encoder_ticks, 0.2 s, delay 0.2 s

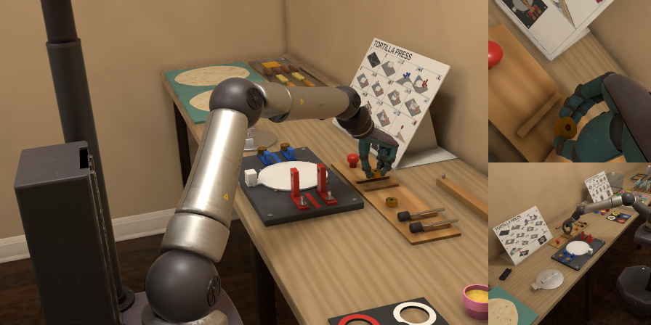R joints -55 53 -27 56 7 41 24, 611 461 50, 0 0 -100, 96 28 0, 21, tips 15 29 124, 23 64 125, 6 65 125, -10 41 57, -22 41 52. Torso joints 582. Base. Camera -12 -822 682, 20 90 -39, 97 -25 -7
1419,2653,1740,2681,2133,2509,2326,21,15,29,124,23,64,125,6,65,125,-10,41,57,-22,41,52,582,0,0,2048

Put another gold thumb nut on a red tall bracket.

1418,2451,1828,2921,2127,2423,2139,6,14,38,122,23,61,124,6,59,123,-10,42,56,-21,41,52,581,0,0,2048
